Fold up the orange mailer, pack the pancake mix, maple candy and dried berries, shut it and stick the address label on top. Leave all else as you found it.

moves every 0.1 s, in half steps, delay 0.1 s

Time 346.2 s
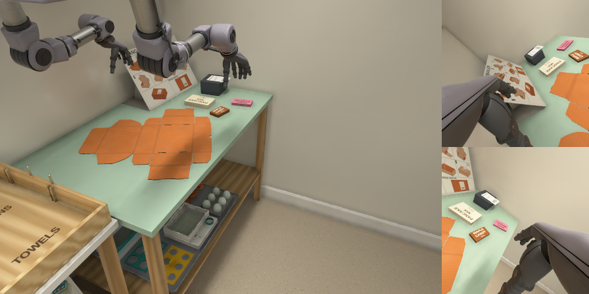C533 R510614551500600500544500590096t515488623i526605624m505606625r484606622l460602603e459563460 L390612592500600500456500410096t515512623i526395624m505394625r484394622l460398603e356569493

hold
Lm500502500
Lm500519499r501511501l500502501
Lm500544485r504542494l505524507
Li500501500m500555462r505563467l511553495
Lm500542456r504551447l512561467
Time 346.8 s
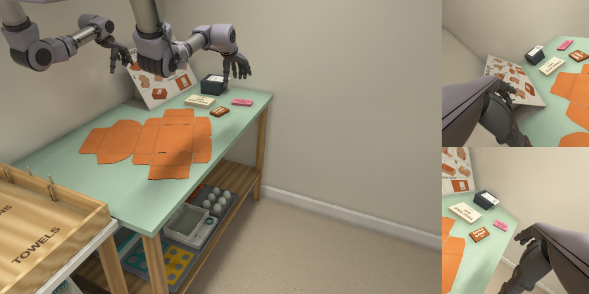C533 R510614551500600500544500590096t515488623i526605624m505606625r484606622l460602603e459563460 L390612592500600500456500410080t515512623i526395625m505438610r488437614l466424610e356569493

Lm500518468r501523457l507539453
Lr500504479l502511465
Lm500501494r500501493l499498485
Lm500500496r500500495l500499494
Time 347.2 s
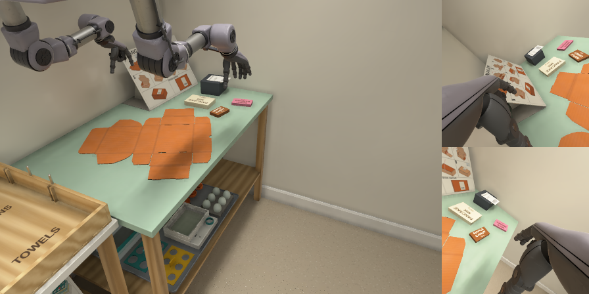C533 R510614551500600500544500590096t515488623i526605624m505606625r484606622l460602603e459563460 L390612592500600500456500410071t515512623i526396624m505456578r489460570l473462563e356569493

Rm500498500
Rm500481499r501490501l500498501 Lm500500498
Rm500456485r504458494l505476507 Lr500500499
Rm500444462r505437467l511447495
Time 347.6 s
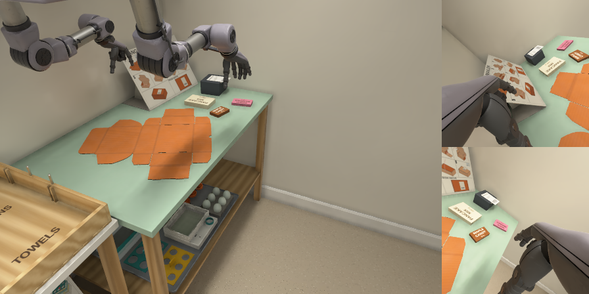C533 R510614551500600500544500590092t515488623i526605624m505585623r485591623l462596606e459563460 L390612592500600500456500410071t515512623i526396624m505456574r489460567l473462560e356569493

Ri500499500m500458456r504448447l512439467
Rm500482468r501477457l507461453
Rr500496478l502489465
Ri500501500m500499494r500499493l499502485
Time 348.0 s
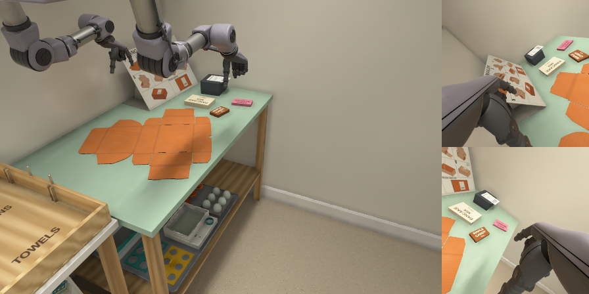C533 R510614551500600500544500590071t515488623i526604625m505544579r489540571l473537566e459563460 L390612592500600500456500410071t515512623i526396624m505456574r489460566l473463560e356569493

Ri500499501m500500496r500500495l500501494 Li500501501
R505500473496494502500t500503501i499492501 L498502466501508499500t500497501i499508501
R513502431490482505500t500507501i499488501m500500498r500501498 L498506412503520497500t500493501i499511501
R517506400488474508500t500510501i499488500 L495514370504530496500t500490501i499513500
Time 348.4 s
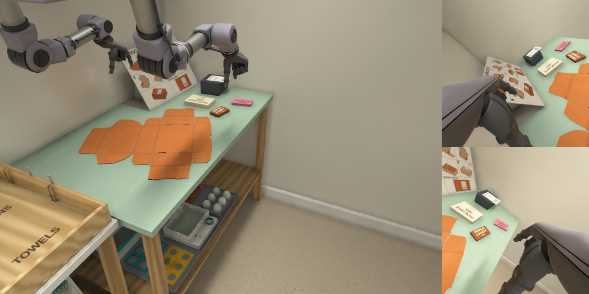C533 R511614545499600497539503592065t515491624i525597626m505544575r489540567l473538560e460565456 L390613584501600501450501413064t515509624i525403626m505456574r489460566l473462560e353571486

R515504398488472508500t500511501i499489496 L494514361504534493500t500489500i499511495
R509502412491472508500t500510498i499490491 L493510366504534493500t500490498i499510491
R504502420491470508500t500511493i499490487 L495510364502532494500t500489493i499510487
R500504425491470508500t500511488i499491488 L496512363502532494500t500489489i499509489
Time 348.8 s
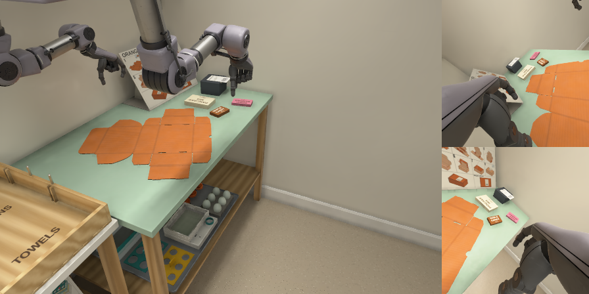C533 R513615525495599489519512598043t515505623i524582617m505544574r489540566l473537560e466570441 L388615555505600504432506427042t515495622i524418617m505456574r489460566l473462560e342570461

R497502431492470506500t500510486i499491493 L496510366504534493500t500490486i499509493
R492502434495470506500t500510490i499490497 L494510361504534493500t500490490i499510497
R491502438496468504500t500510495i499490499 L494512361502534494500t500490495i499510499
R489502443496470504500t500511498i499495499 L496512366502532494500t500489499i499505500
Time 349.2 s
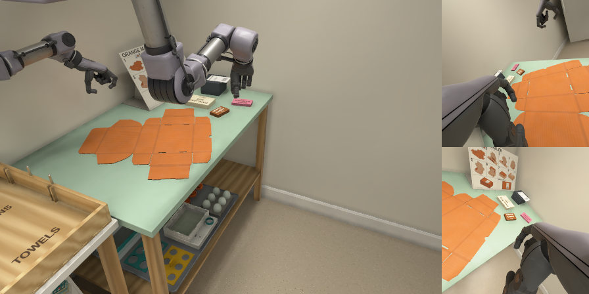C533 R511615511495599484496516599023t515518609i523569610m505544574r489540566l473537560e471571430 L388617527510599505417511446023t515482609i523431610m505456574r489460566l473463560e334562438

R487502446496470504500t500510500i499495500 L495510364504534493500t500490500i499505500
R487502446496470504500t500501499i500498499 L495510364504534493500t500499499i500502499
R487502448498468506500t501504498i500493497m500500498r500500498l500500498 L495510364502534494500t501496498i500508497m500500498r500500498l500500498
R491502462498476506500t500497500i500498500m500500501r500500499l500500499 L498508397501524496500t500503500i500502500m500500501r500499500l500500499
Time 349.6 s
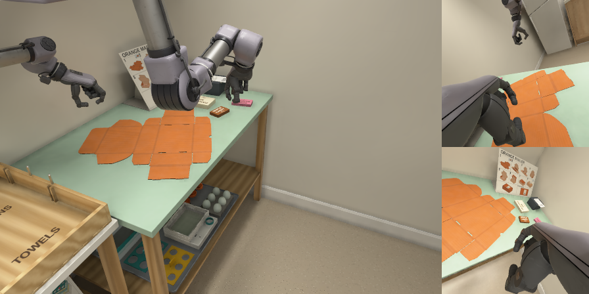C533 R509615500496598481474518595014t516525608i522564608m505544574r489540566l473538559e476571420 L387619499515599506407516468013t516475608i522436609m505456574r489460566l473462559e331550419

R496500483t500501501m500500501r500500501l500500501 L500504452500512497500t500499500m500500501r500500501l500500501
Rt500502501m500500501r500500501l500500501 Lt499498501m500500501r500500501l500500501
R500500500500500500500t500504500 Lt500498499i500502499
Rt500505498i499495498m500500498r500500499l500500499 Lt501492497i500508496m500500497r500500497l500500498
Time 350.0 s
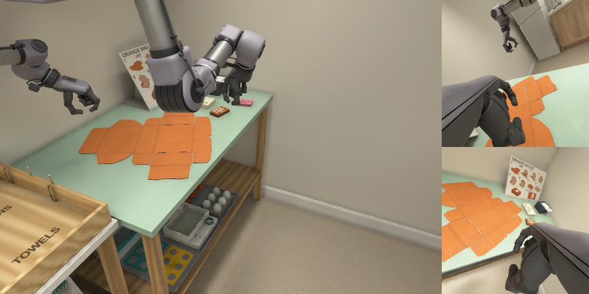C533 R508615498496598480469518593011t516528608i522563609m505544574r489540566l473537560e477570418 L387620493516599505405517473010t515473608i522437609m505456574r489460566l473462560e331547416

Rt500501500i500500501m500500499r500499500l500500499 Lt500499500i500499500m500501500r500500499l500500499
Ri500501500m500500501r500499500l500500501 Lt500499501m500500501r500500501l500500501 B500500499
Rt500499501i500503501m500500501r500500501l500500501 Ll500500501 B501501495
Rr500501500 Lt500501501i500498501r500500501 B502501490
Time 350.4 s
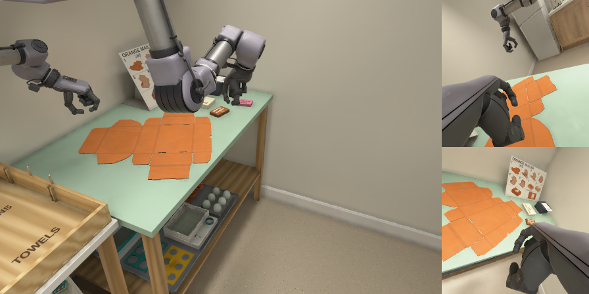C533 R508615497496598480469518594009t516529608i522563609m505543574r489539566l473537560e477570418 L387620493516599505405517473008t516470608i522437609m505457574r489460566l473463560e330547416

B503502485
B504502480
B505503474
B506504469
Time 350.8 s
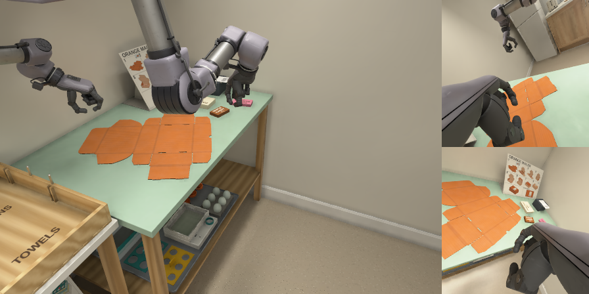C533 R511615493495598480475518595010t516529608i522563609m505544574r489540566l473537560e475570415 L390620496517599504404517478009t516471609i522436609m505456575r489460566l473462559e329547422

B507504466
B508504461
R501500501 L500500500 B509505456
B510506452
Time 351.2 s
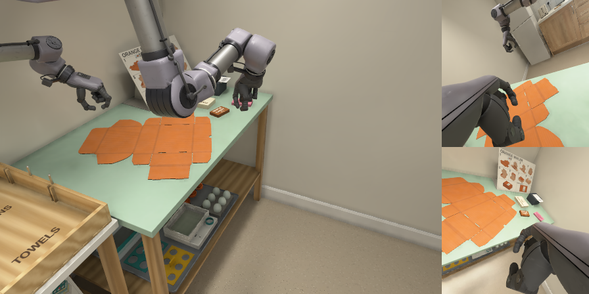C533 R517615484493598481486518597010t516529608i522563609m505544574r489540566l473537560e473570411 L397620501517599502402517489009t516471609i522436609m505456575r489460566l473462559e328547434

B511506446
B511506443
B512507439
B513507435
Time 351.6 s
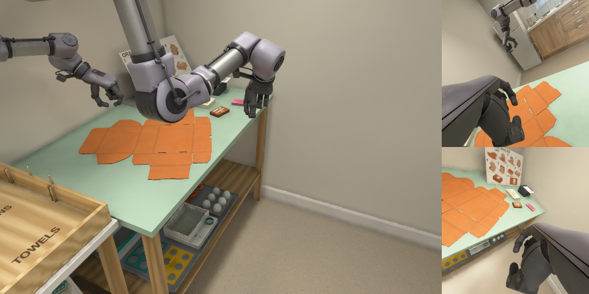C533 R523615471490598483502518598010t516529608i522563609m505544574r489540566l473537560e467570406 L407620506517599499402517505009t516471609i522436609m505456575r489460566l473462559e328547452

B514507432
B514508429
B515508425
B516508424
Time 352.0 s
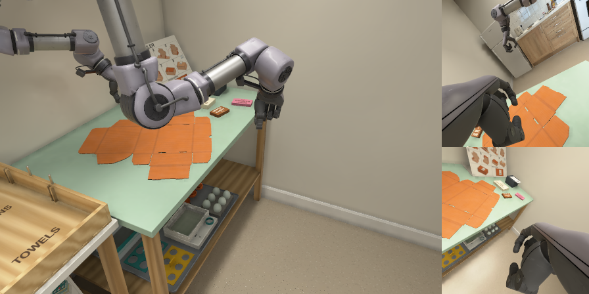C533 R527615453486598485522518596010t516529608i522563609m505544574r489540566l473537560e460570401 L421620511516599496405517525009t516471609i522436609m505456575r489460566l473462559e333547474

B517509420
B517509418
B517509415
B517509414
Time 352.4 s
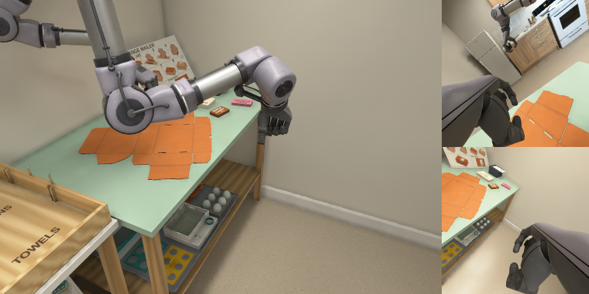C533 R528615431483598489544518588010t516529608i522563609m505544574r489540566l473537560e450570396 L438620513515599492413517547009t516471609i522436609m505456575r489460566l473462559e344547498

B518509412
B518509413
B518509411
B518509411
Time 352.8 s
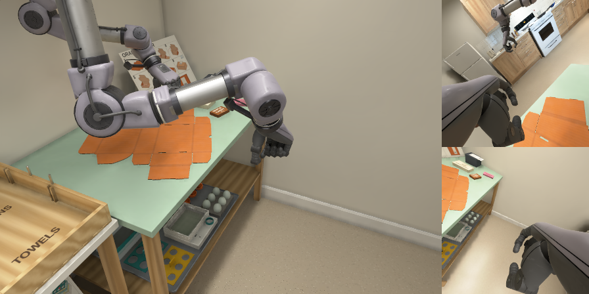C533 R523615408481598494565517574010t516529608i522563609m505544574r489540566l473537560e438570394 L457620510512599488428517568009t516471609i522436609m505456575r489460566l473462559e362547520

B519510408
B518510411
B518509412
B518509411
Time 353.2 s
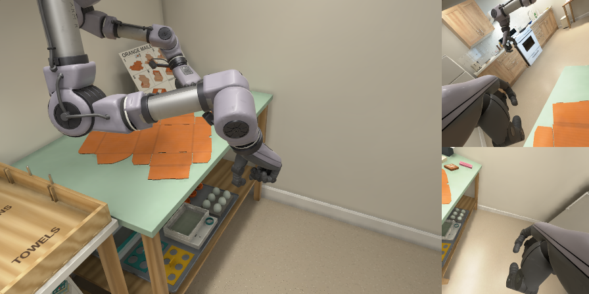C533 R511615387480598499582518554010t516529608i522563609m505544574r489540566l473537560e426570396 L475620503509599486449517584009t516471609i522436609m505456575r489460566l473462559e386547537

B518509411
B518509413
B518509413
B517509417
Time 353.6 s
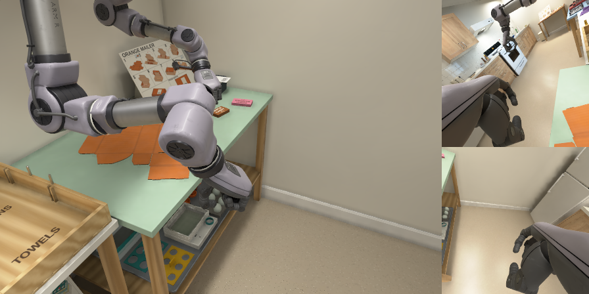C533 R495615369480598504593517532010t516529608i522563609m505544574r489540566l473537560e415570400 L490620491505599484472517594009t516471609i522436609m505456575r489460566l473462559e412547546

B516509419
B516509420
B516509421
B515508424
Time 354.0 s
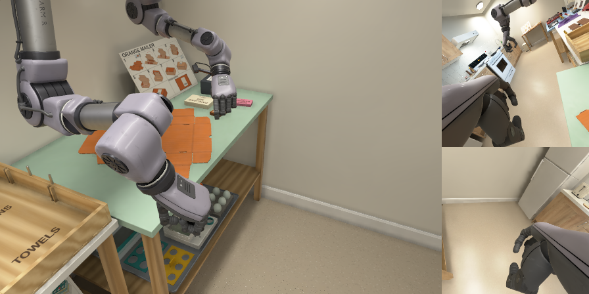C533 R477615358482598509598518509010t516529608i522563609m505544574r489540566l473537560e406570406 L500620477501599483495517598009t516471609i522436609m505456575r489460566l473462559e438547550

B514507429
B514507430
B514507435
B513507439
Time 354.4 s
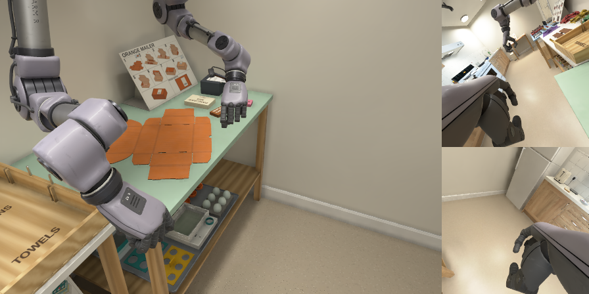C533 R459615352484598512598518489010t516529608i522563609m505544574r489540566l473537560e400570413 L506620464497599483515517597009t516471609i522436609m505456575r489460566l473462559e460547547

B511507443
B510506447
B510506451
B509505456
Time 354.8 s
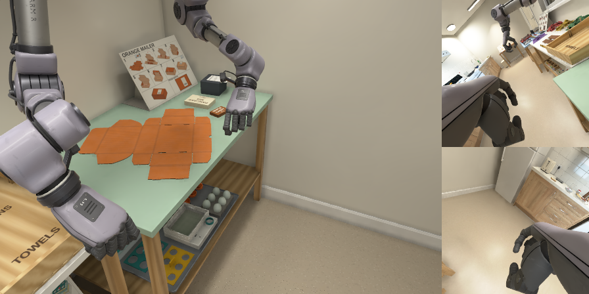C533 R445615349486598514595518474010t516529608i522563609m505544574r489540566l473537560e397570419 L509620453495599484530517594009t516471609i522436609m505456575r489460566l473462559e476547542

B508504460
B507504464
B506504469
B505503473
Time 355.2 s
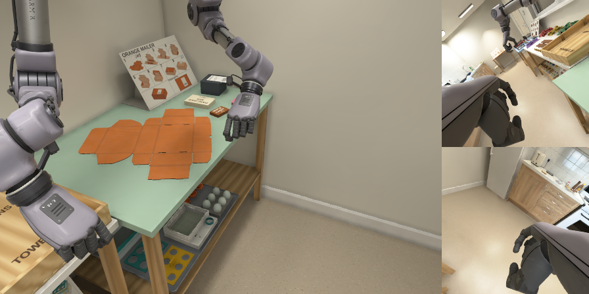C533 R435615349487598516591518464010t516529608i522563609m505544574r489540566l473537560e395570424 L510620445493599485540517590009t516471609i522436609m505456575r489460566l473462559e487547537

B504502479
B503502484
B502502489
B501501494
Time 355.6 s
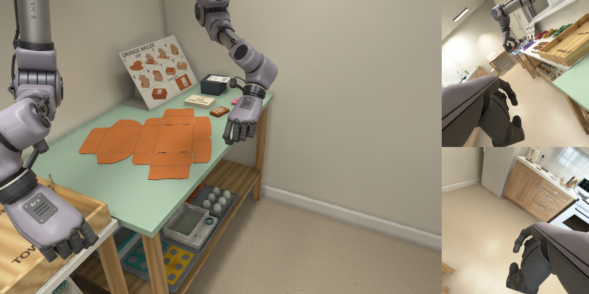C533 R431615349488598516590518459010t516529608i522563609m505544574r489540566l473537560e394570426 L510620441492599485544517588009t516471609i522436609m505456575r489460566l473462559e492547535

B501500497
B499500496
B498500491
B497501485
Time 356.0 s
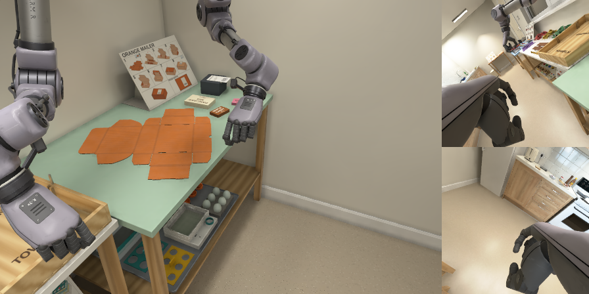C533 R429615350488598517589518458010t516529608i522563609m505544574r489540566l473537560e393570427 L510620441492599485546517587009t516471609i522436609m505456575r489460566l473462559e493547535

B496501480
B494502475
B493502471
B492502465
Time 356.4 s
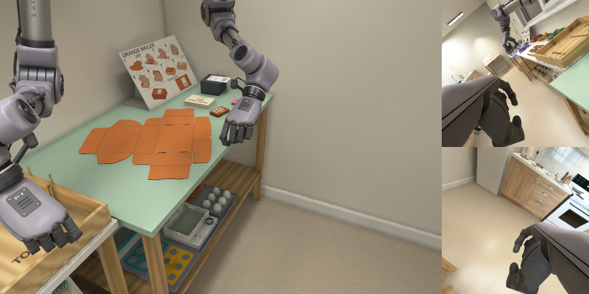C533 R421615354490598517586518452010t516529608i522563609m505544574r489540566l473537560e391570434 L508620440491599486552517584009t516471609i522436609m505456575r489460566l473462559e498547534

B492502461
B491503456
B490503452
B488504446
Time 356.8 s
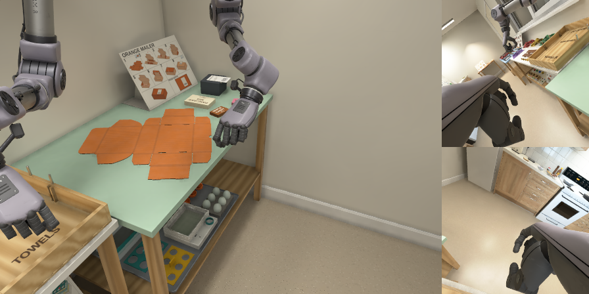C533 R407615364492598519579518441010t516529608i522563609m505544574r489540566l473537560e387570447 L504620437489599487562517577009t516471609i522436609m505456575r489460566l473462559e505547533

B488504443
B487504439
B486504437
B485505432
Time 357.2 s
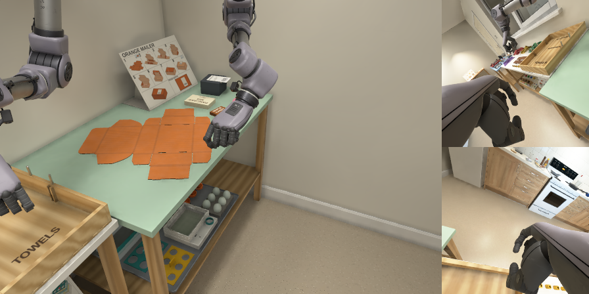C533 R390615379495598520568518429010t516529608i522563609m505544574r489540566l473537560e384570465 L498620435487599489574517565009t516471609i522436609m505456575r489460566l473462559e516547529

B484505427
B484505424
B484505423
B483506422
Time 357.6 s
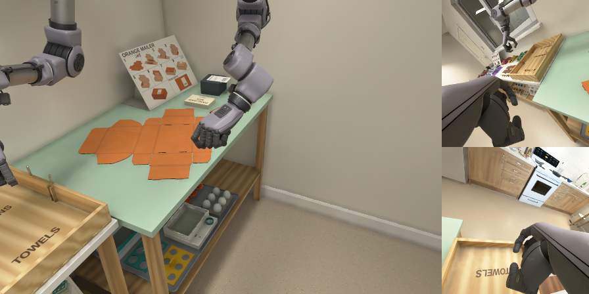C533 R372615403500598520551518416010t516529608i522563609m505544574r489540566l473537560e385570488 L490620434485599492586517548009t516471609i522436609m505456575r489460566l473462559e528547522

B482506419
B482506417
B482506412
B482506412
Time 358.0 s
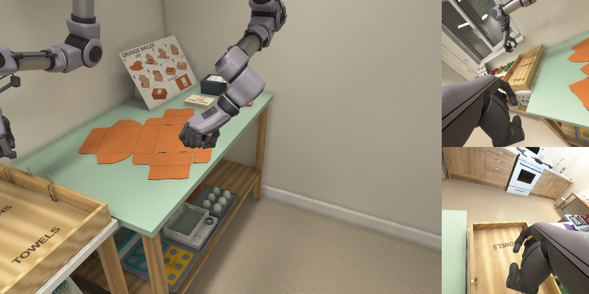C533 R359615434505598520529518406010t516529608i522563609m505544574r489540566l473537560e393570512 L481620435484599496595517525009t516471609i522436609m505456575r489460566l473462559e539547511

B481506412
B480507410
B480507410
B481507409
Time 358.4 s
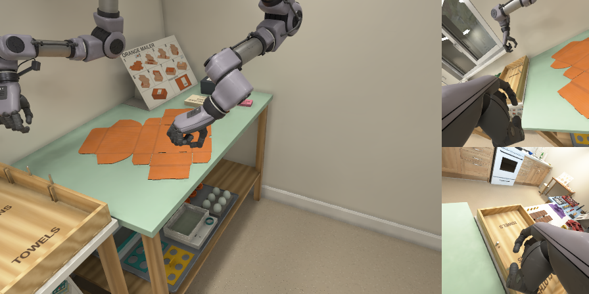C533 R355615468510598518504518402010t516529608i522563609m505544574r489540566l473537560e407570536 L473620438483599500599517500009t516471609i522436609m505456575r489460566l473462559e548547497

B481506409
B481506410
B481506412
B481507410
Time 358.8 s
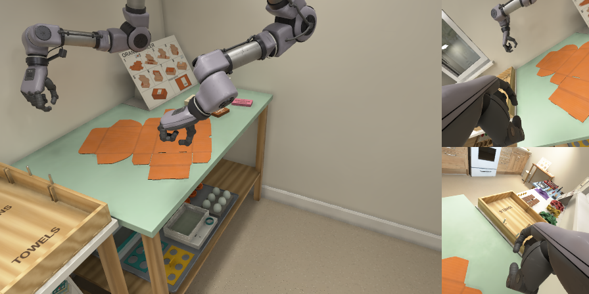C533 R358615503514598515478518404010t516529608i522563609m505544574r489540566l473537560e426570555 L465620444484599504595517474009t516471609i522436609m505456575r489460566l473462559e553547480

B481507412
B482506415
B482506415
B482506417
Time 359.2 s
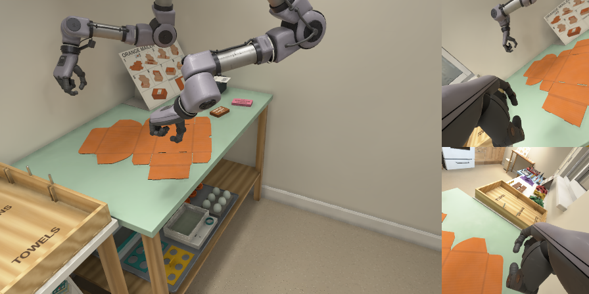C533 R371615535517598511454518413010t516529608i522563609m505544574r489540566l473537560e450570568 L459620451485599508586517451009t516471609i522436609m505456575r489460566l473462559e553547464

B483506421
B483505423
B484505427
B485505428
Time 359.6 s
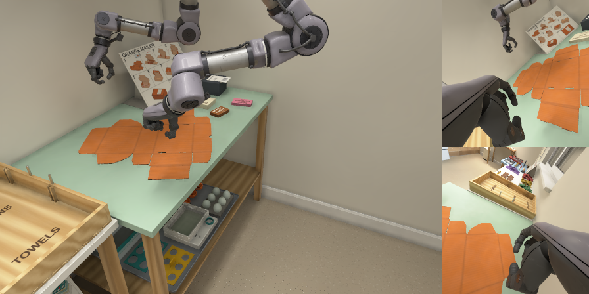C533 R388615560519598507436518425010t516529608i522563609m505544574r489540566l473537560e473570574 L455620458488599512572517433009t516471609i522436609m505456575r489460566l473462559e550547450

B485505431
B486504434
B487504440
B488504442
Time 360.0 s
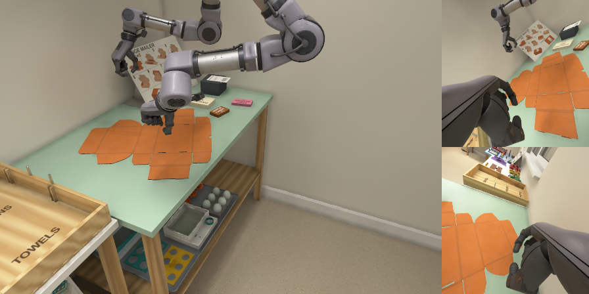C533 R408615578520598503423518439010t516529608i522563609m505544574r489540566l473537560e493570575 L454620465490599514558517420009t516471609i522436609m505456575r489460566l473462559e545547438

B489504447
B490503452
B490502455
B491502461
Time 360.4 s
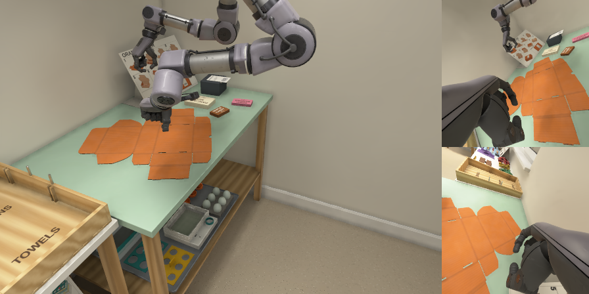C533 R424615588520598500415518451010t516529608i522563609m505544574r489540566l473537560e508570574 L453620470492599515546517413009t516471609i522436609m505456575r489460566l473462559e540547431

B492502466
B493502469
B495502474
B496501479
